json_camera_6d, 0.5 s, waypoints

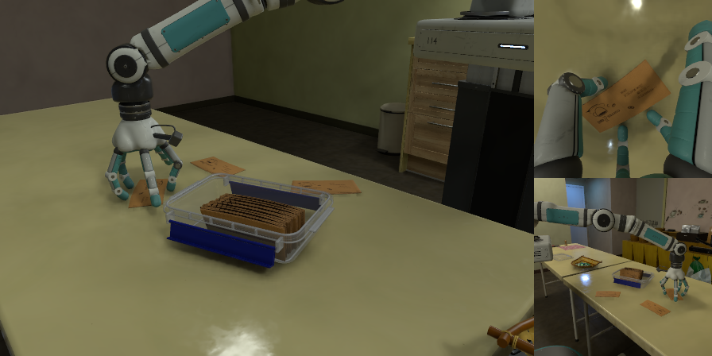R -254 18 875, 2 93 38, -99 6 -10, 81, tips 0 -49 147, 112 -37 129, 28 39 147, -29 39 146, -113 -37 129. Camera 357, -3 -92 -38
{"arm": {"position": [-0.254, 0.018, 0.875], "rotation": [0.113, 0.373, -0.921, -0.993, 0.063, -0.097], "gripper": 0.081, "thumb": [0.000, -0.049, 0.147], "index": [0.112, -0.037, 0.129], "middle": [0.028, 0.039, 0.147], "ring": [-0.029, 0.039, 0.146], "little": [-0.113, -0.037, 0.129]}}

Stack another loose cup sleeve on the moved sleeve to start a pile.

{"arm": {"position": [-0.254, 0.019, 0.875], "rotation": [0.114, 0.372, -0.921, -0.993, 0.063, -0.097], "gripper": 0.047, "thumb": [0.000, -0.034, 0.146], "index": [0.112, -0.037, 0.130], "middle": [0.021, 0.028, 0.146], "ring": [-0.021, 0.028, 0.146], "little": [-0.112, -0.036, 0.130]}}
